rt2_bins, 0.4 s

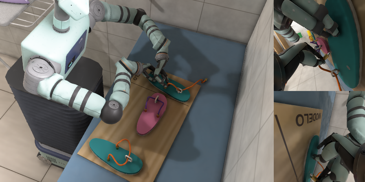R 477 142 831, 77 -1 -64, 1 100 0, 12, tips 12 21 104, 13 55 105, 6 36 61. L 547 90 863, 77 -41 -48, 47 88 1, 0, tips 13 -33 105, 14 -46 106, 6 -38 53. Base. Camera 683 -774 1874, -20 60 -78, 94 35 3

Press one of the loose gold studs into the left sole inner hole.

0 128 128 128 128 128 128 210 128 128 128 128 128 128 128 128 128 128 129 127 128 128 128 255 128 128 128 128 128 128 128 128 128 128 128 128
